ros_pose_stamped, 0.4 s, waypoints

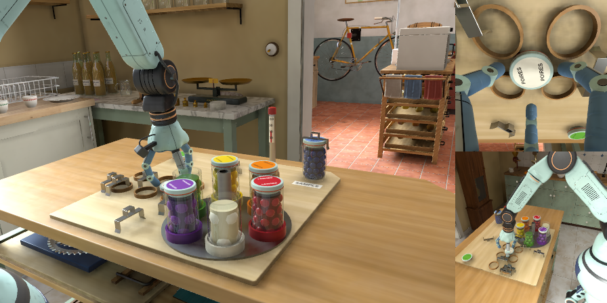R 519 54 34, 14 0 -99, 49 87 7, 79, tips 0 -47 147, 41 24 147, -41 24 147. Base. Camera -143 -511 366, 81 51 -30, 52 -85 -4
pose: {position: {x: 0.5190, y: 0.0543, z: 0.0339}, orientation: {x: 0.254, y: 0.965, z: 0.019, w: 0.069}}
gripper: {position: 0.0787}
thumb: {thumb_x: 0.0000, thumb_y: -0.0471, thumb_z: 0.1467}
index: {index_x: 0.0413, index_y: 0.0239, index_z: 0.1466}
middle: {middle_x: -0.0407, middle_y: 0.0239, middle_z: 0.1467}
base: {forward: 0.0000, left: 0.0000, turn_left: 0.000}

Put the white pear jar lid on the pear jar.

pose: {position: {x: 0.5190, y: 0.0542, z: 0.0343}, orientation: {x: 0.254, y: 0.964, z: 0.019, w: 0.070}}
gripper: {position: 0.0556}
thumb: {thumb_x: 0.0000, thumb_y: -0.0367, thumb_z: 0.1462}
index: {index_x: 0.0311, index_y: 0.0177, index_z: 0.1466}
middle: {middle_x: -0.0307, middle_y: 0.0179, middle_z: 0.1467}
base: {forward: 0.0001, left: 0.0000, turn_left: 0.000}
